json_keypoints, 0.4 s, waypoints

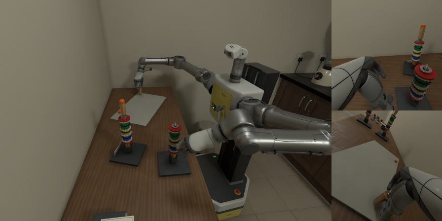R 580 -603 75, 0 0 -100, 53 85 0, 20, tips 16 26 123, 17 76 123, 7 47 80, -11 43 71. L 479 371 231, 8 -49 -87, -99 -16 0, 32, tips 14 -17 123, 16 -84 124, 7 -47 80, -11 -43 71. Base. Camera 691 834 710, -21 -83 -52, -97 23 2
{"right": {"points": [580.0, -603.7, 195.0, 569.6, -620.2, 75.0, 590.4, -586.6, 75.1], "thumb": [15.5, 25.6, 122.6], "index": [17.4, 75.7, 123.4], "middle": [6.9, 47.0, 80.1], "ring": [-10.7, 43.3, 71.2]}, "left": {"points": [469.4, 429.7, 334.9, 453.4, 366.8, 230.7, 504.4, 374.9, 230.8], "thumb": [14.2, -17.4, 122.9], "index": [16.1, -83.5, 124.4], "middle": [6.8, -46.9, 79.7], "ring": [-10.7, -43.4, 70.9]}, "base": [0.0, 0.0, 0.000]}

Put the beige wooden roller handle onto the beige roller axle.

{"right": {"points": [580.2, -603.6, 195.0, 572.2, -615.9, 74.9, 587.9, -590.8, 75.0], "thumb": [17.1, 32.7, 122.0], "index": [18.5, 68.2, 123.4], "middle": [6.9, 47.0, 80.2], "ring": [-10.8, 43.5, 70.9]}, "left": {"points": [469.6, 429.7, 334.8, 453.7, 366.7, 230.7, 504.5, 374.8, 230.7], "thumb": [14.2, -16.7, 123.1], "index": [16.1, -84.0, 123.7], "middle": [6.8, -46.7, 79.3], "ring": [-10.7, -43.0, 70.7]}, "base": [0.1, -0.1, 0.000]}
